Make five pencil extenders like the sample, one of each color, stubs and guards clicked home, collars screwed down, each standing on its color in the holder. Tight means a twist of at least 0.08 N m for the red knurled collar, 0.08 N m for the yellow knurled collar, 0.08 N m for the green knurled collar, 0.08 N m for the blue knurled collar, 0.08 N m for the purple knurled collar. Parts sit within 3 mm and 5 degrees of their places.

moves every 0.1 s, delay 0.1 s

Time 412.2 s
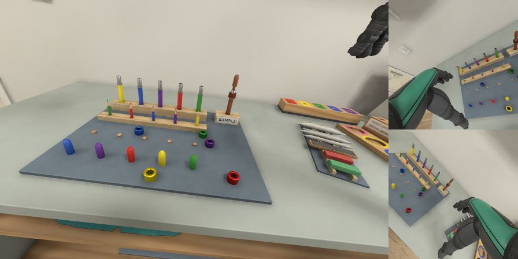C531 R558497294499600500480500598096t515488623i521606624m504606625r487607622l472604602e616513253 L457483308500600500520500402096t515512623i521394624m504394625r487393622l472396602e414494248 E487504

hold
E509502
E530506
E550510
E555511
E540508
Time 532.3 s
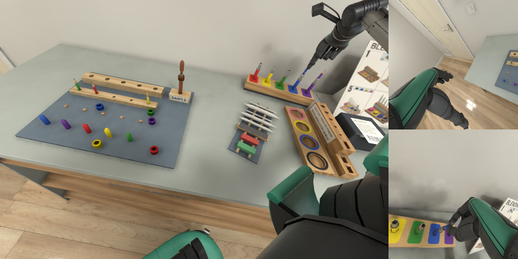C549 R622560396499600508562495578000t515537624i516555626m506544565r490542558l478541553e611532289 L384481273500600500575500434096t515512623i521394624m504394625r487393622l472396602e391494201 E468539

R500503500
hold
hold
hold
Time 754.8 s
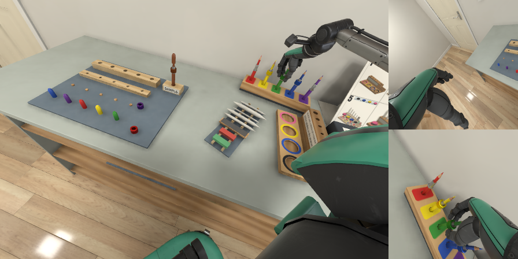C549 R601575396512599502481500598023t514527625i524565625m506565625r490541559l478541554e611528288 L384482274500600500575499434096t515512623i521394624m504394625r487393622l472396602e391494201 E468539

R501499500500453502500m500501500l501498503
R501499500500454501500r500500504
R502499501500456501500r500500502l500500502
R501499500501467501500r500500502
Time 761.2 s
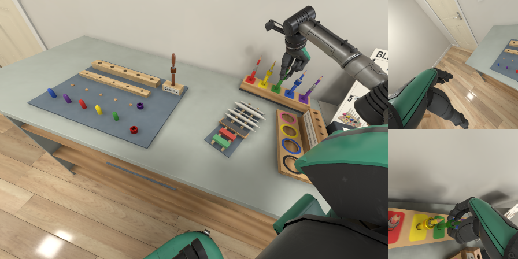C549 R601575396505599490584502554013t512533624i525560625m506562626r490542556l478542551e599536304 L384482274500600500575499434096t515512623i521394624m504394625r487393622l472396602e391494200 E468539

R500499500500507500500
R500499500500507500500t509519494i497491497m500488495r500501499
R500499499500507500500
R500499499500507500500
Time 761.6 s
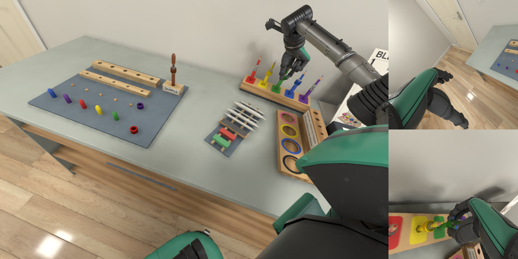C549 R601575396503599490589502546013t512533624i524560625m506562626r490542556l478542551e596537306 L384482274500600500575499434096t515512623i521394624m504394625r487393622l472396602e391494200 E468539

R500499499499512500500
R500499499499516500500t511519493
R500499499500499500500
R500499499
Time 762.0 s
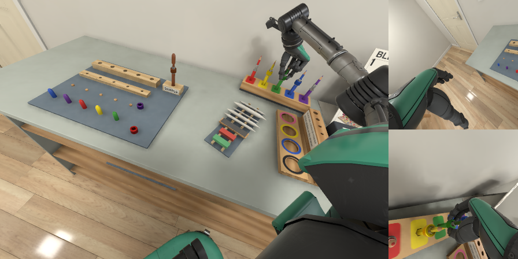C549 R601575396501599488595502532013t512533624i524560625m506563626r490543556l478542551e594537309 L384482274500600500575499434096t515512623i521394624m504394625r487393622l472396602e391494200 E468539

hold
hold
hold
R500499499500486500500
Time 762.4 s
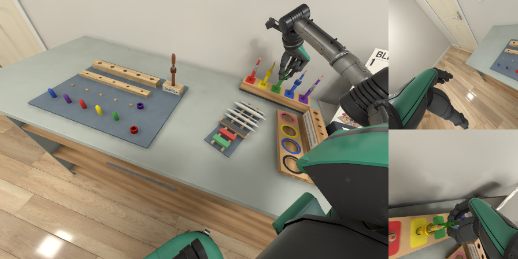C549 R601575396503599489592502540013t514533624i524560625m506562626r490543556l478542551e595537308 L384482274500600500575499434096t515512623i521394624m504394625r487393622l472396602e391494200 E468539

R500499499500470500500
R500500498500463500500
R499500498500465500500
R499500499500478500500
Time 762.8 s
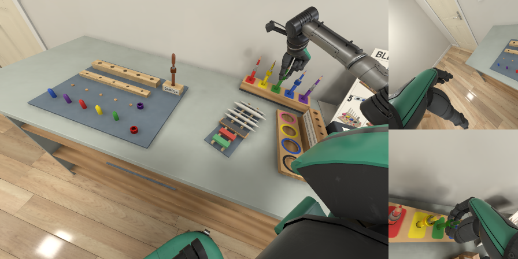C549 R601575396507599491568501573013t520533624i524562625m506560625r490543556l478542551e604533298 L384482274500600500575500434096t515512623i521394624m504394625r487393622l472396602e390494201 E468539

Rt500518494i497488496m500491496
R498500501501499501500
Rt497517494m500492496
hold
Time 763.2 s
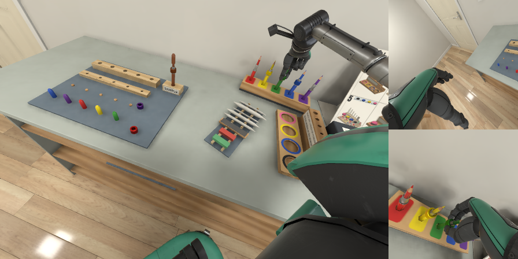C549 R601575396508599493558501581012t521534624i523562625m505559625r490543556l478542551e606532296 L384482274500600500575499434096t515512623i521394624m504394625r487393622l472396602e391494201 E468539

R499500500500500500500
hold
Rt498512496i499491497m500494497
R499499500t500504499i500497499m500498499
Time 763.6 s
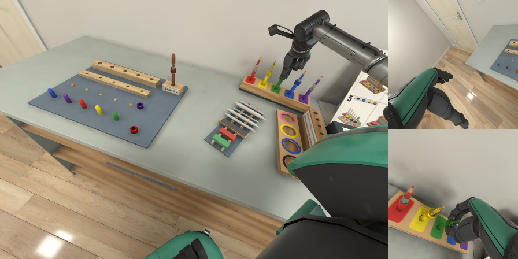C549 R601575396508599493558501581013t520534624i523562625m505560625r490543556l478542551e606532296 L384482274500600500575500434096t515512623i521394624m504394625r487393622l472396602e391494201 E468539

Rt501499500i500501500m500501500
R500498501t501499500i499502500
R500496500t501498500i499502500m500501500
R500491500t500498500i499502500m500502500
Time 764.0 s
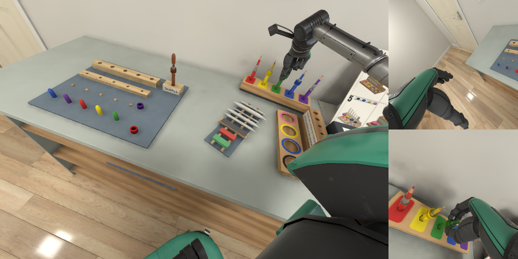C549 R601574396508599493558501581017t520531624i523565626m505562626r490543556l478542551e606532296 L384482274500600500575500434096t515512623i521394624m504394625r487393622l472396602e391494201 E468539

R500483500t499494500i500506500m500508500r500499502l500499501
R500467500t497493500i501506500m501508499r500499504l501498503
R496456499500499500500t497494500i501504500l501498505
R481461494499496500500t497497500i501500500r500499506l500499503
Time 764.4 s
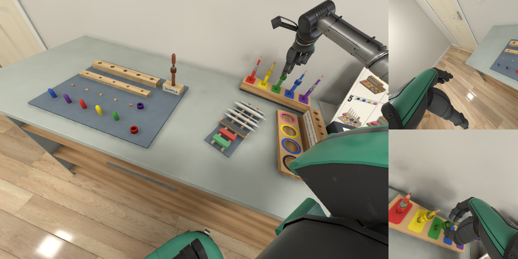C549 R601564396508599494558501581030t518525624i523570626m505569625r490542558l478540553e604532298 L384482274500600500575500434096t515512623i521394624m504394625r487393622l472396602e391494201 E468539

R465474490499493500500t498499500l500500502
R453487487500491500500r500500503l500500502
R449497485500491500500t499500500r500500502
R447502485500491500500r500500502
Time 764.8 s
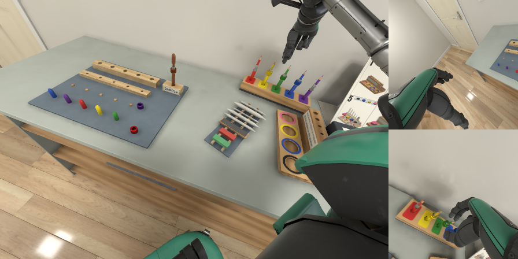C549 R586555392509599494549501587032t516523624i524570626m506570625r490541563l478540556e604532298 L384482274500600500575499434096t515512623i521394624m504394625r487393622l472396602e391494201 E468539

R447504485500491500500l500500502
R447506485499490500500r500500502
R447507485499490500500r500499501
R447507485499491500500l501500501e489505512
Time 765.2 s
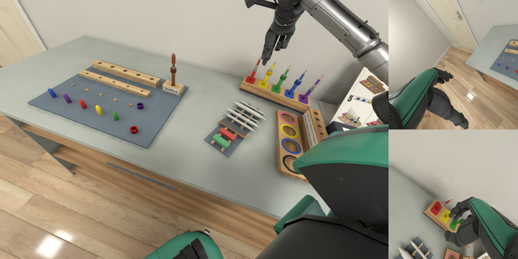C549 R563556386510599496537500593032t515524624i524570626m506570625r490541566l478539558e601534302 L384482274500600500575499434096t515512623i521394624m504394625r487393622l472396602e391494201 E468539

R447507485500491500500e486504514
R448507485500490500500e484505515
R448509485500490500500e483507515
R448510485499491501500
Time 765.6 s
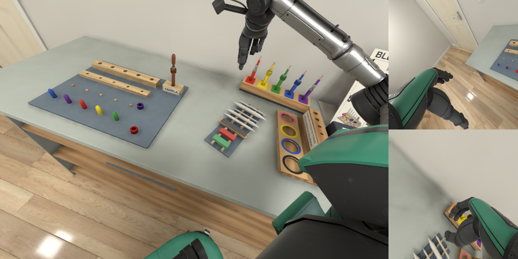C549 R541560379512599497524500597032t515524624i524570626m506570625r490540566l479539559e595536308 L384482274500600500575499434096t515512623i521394624m504394625r487393622l472396602e391494201 E468539

R448510485500491501500
R449511485500490500500
R449511485500490500500
R449512485500491500500
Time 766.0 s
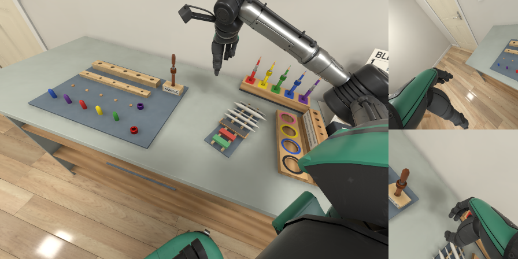C549 R519564373512599499510500599032t515524624i524570626m506570625r490540566l479539559e585541315 L384482274500600500575499434096t515512623i521394624m504394625r487393622l472396602e391494201 E468539

R449512485500491500500e469508515
R449513485500490500500e468507514
R449514485500490500500e467508512
R449515485500491500500e466509510
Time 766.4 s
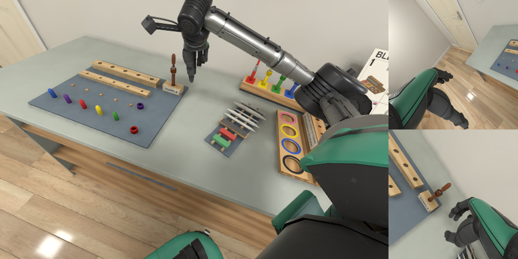C549 R498569367513599501496500600032t515524624i524570626m506570625r490540566l479539559e571544321 L384482274500600500575499434096t515512623i521394624m504394625r487393622l472396602e391494201 E468539

R450516486500491500500
R451518486500490500500
R452520485500490501500
R453523486500491501500
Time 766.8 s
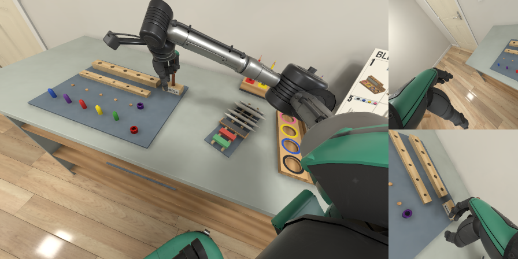C549 R476577361513599502482500598032t515524624i524570626m506570625r490540566l479539559e556548324 L384482274500600500575500434096t515512623i521394624m504394625r487393622l472396602e391494201 E468539

R457526487500491500500
R469526491501490500500
R482523494501491500500e494506498
R493514498500495501500
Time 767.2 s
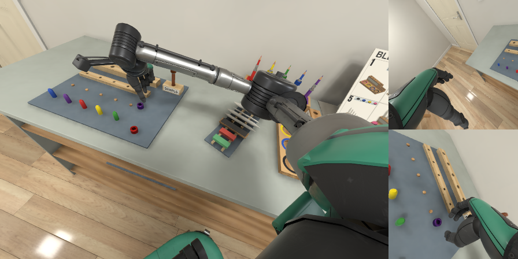C549 R461587357513599504469500595032t515524624i524570626m506570625r490540566l479539559e547553323 L384482274500600500575499434096t515512623i521394624m504394625r487393622l472396602e391494201 E468539

R499504499500498501500
R501500500
hold
hold
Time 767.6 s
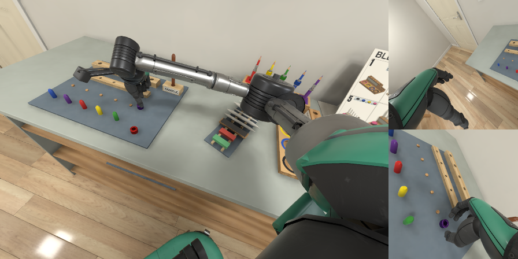C549 R459590356512599504466500594032t515524624i524570626m506570625r490540566l479539559e547553323 L384482274500600500575499434096t515512623i521394624m504394625r487393622l472396602e391494201 E468539

Re502486504
Re503474506
Re503469506
Re502469505
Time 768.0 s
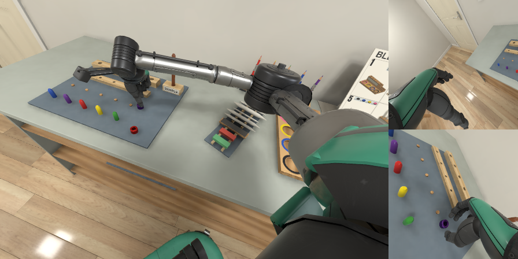C549 R459590356512599505466500594032t515524624i524570626m506570625r490540566l479539559e548544325 L384482274500600500575500434096t515512623i521394624m504394625r487393622l472396602e391494201 E468539

Re500469503
Re499469502
Re498468500
Re496470499
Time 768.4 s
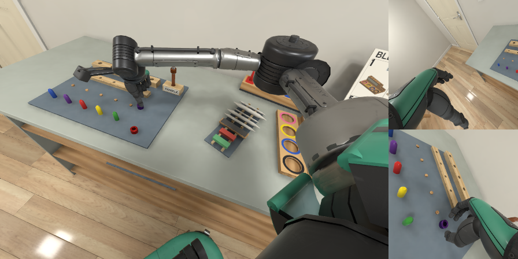C549 R459590356513599504466500594032t515524624i524570626m506570625r490540566l479539559e548531326 L384482274500600500575499434096t515512623i521394624m504394625r487393622l472396602e391494201 E468539

Re495467497
R501500500e496478498
Re498490499
hold
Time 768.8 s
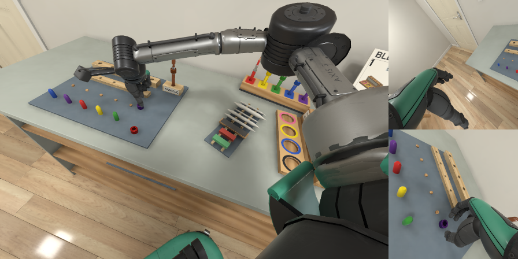C549 R460590356513599504466500594032t515524624i524570626m506570625r490540566l479539559e546522325 L384482274501600500575499434096t515512623i521394624m504394625r487393622l472396602e391494201 E468539

hold
hold
R498509500500500501500
R495518501
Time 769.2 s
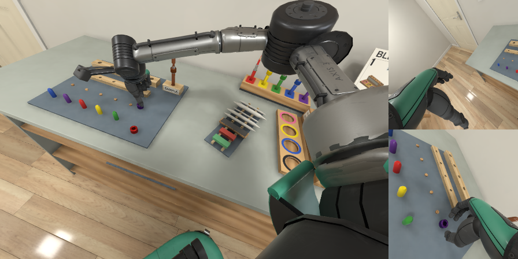C549 R459591356512599504466500594032t515524624i524570626m506570625r490540566l479539559e546522325 L384482274500600500575500434096t515512623i521394624m504394625r487393622l472396602e391494201 E468539

R496518501
R499511500500500501500
hold
hold
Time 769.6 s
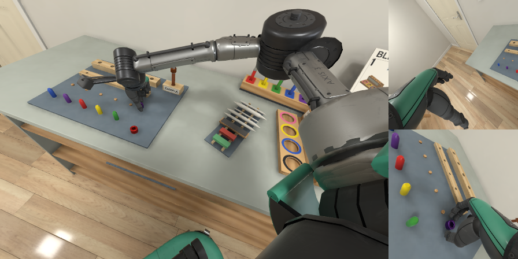C549 R458596356511599504466500594032t515524624i524570626m506570625r490540566l479539559e545525325 L384482274501600500575499434096t515512623i521394624m504394625r487393622l472396602e391494201 E468539

hold
R500500500
hold
hold
hold
R500500500
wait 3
Rt500505500i500494500m500496500
R501499500
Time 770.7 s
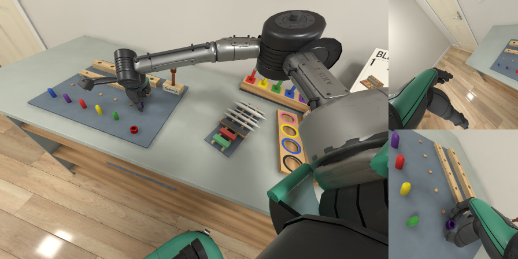C549 R458596356511599504466500594030t515524624i524569626m506570625r490540566l479539559e545525325 L384482274500600500575499434096t515512623i521394624m504394625r487393622l472396602e391494201 E468539

Rt500505500i500494500m500496500
Rt500505500i500494500m500496500
Ri500494500m500496500
Rt500504500i500494500m500496501
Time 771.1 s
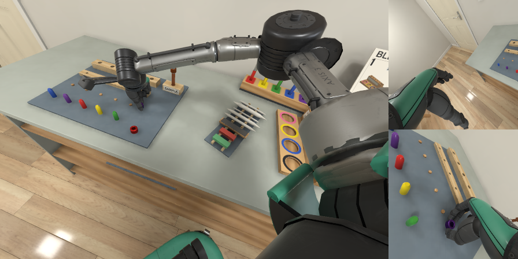C549 R458596357511599504466500594018t515530625i524561626m506564625r490540566l479539559e545525325 L384482274500600500575499434096t515512623i521394624m504394625r487393622l472396602e391494201 E468539

Rt499500500i500500499m500496501
Rt500502499i500497499m501500500
Rt500507498i499496498m500498498r500500499
Rt501511497i499494499m500497498r500500497l500500497
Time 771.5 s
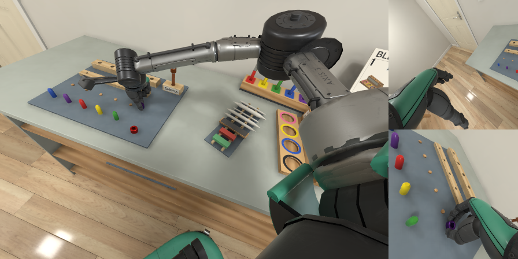C549 R458596357511599504466500594016t515530624i524559625m506563626r490540566l479539559e545525325 L384482274500600500575499434096t515512623i521394624m504394625r487393622l472396602e391494201 E468539

Rt501509498i499496499m500497498
Rr500500497
Ri499496499r500500497l501501498
R500498500l501501498
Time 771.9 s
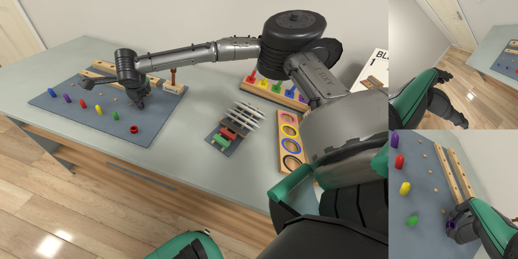C549 R458596357511599504466500594015t515531624i524559626m506563625r490540562l479540556e545525325 L384482274500600500575499434096t515512623i521394624m504394625r487393622l472396602e391494201 E468539

R500494500500499500500i499495499r500500497l501501498
R507483501500498500500m500496499r500500497l500500498e510490499
R518468503500497500500i499495498l500500498e525482497
R530461504500495500500t502509498r500501498l500500498
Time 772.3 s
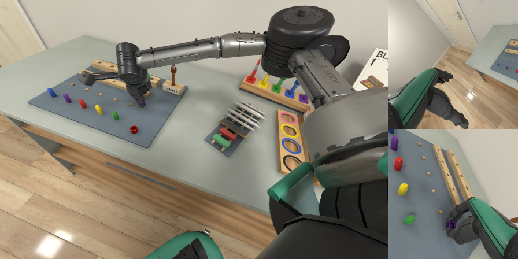C549 R462589357511599505464500593015t515531624i524559626m507563625r490540559l479540553e550522325 L384482274501600500575499434096t515512623i521394624m504394625r487393622l472396602e391494200 E468539

R541464505500495500500t502510497i499495498r500501498l500501498
R547472506499495500500m499496498
R549476508499495500500r500501499
R551479508499495500500i499494498
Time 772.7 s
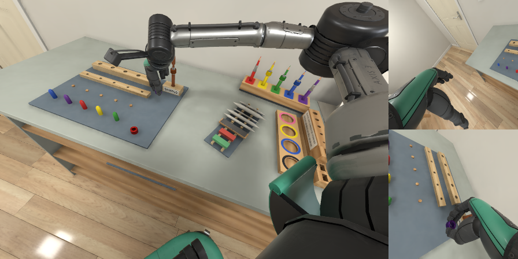C549 R480577360510599506457499590014t515532624i524559626m506563625r490541557l478541551e571520321 L384482274501600500575499434096t515512623i521394624m504394625r487393622l472396602e390494201 E468539

R552481507500495499500r500502499
R553483507500495499500
R553485507499495500500
R553485508499495500500
